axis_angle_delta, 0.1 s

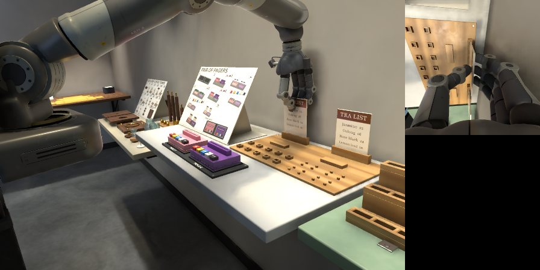R 798 -160 135, 10 -2 -99, 98 -19 11, 1, tips 0 -15 176, 30 10 178, 0 9 179, -30 9 179. Base. Camera -45 -681 327, 61 74 -29, 76 -65 -7

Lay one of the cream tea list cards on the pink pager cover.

position: -0.6 0.1 3.1; rotation: -0.96 0.23 -0.14 0.1; gripper: 0.0; thumb: 0.0 0.2 -0.1; index: 0.0 -0.1 0.0; middle: 0.0 -0.2 -0.1; ring: 0.0 -0.1 0.0
base: 0.0 0.0 0.0
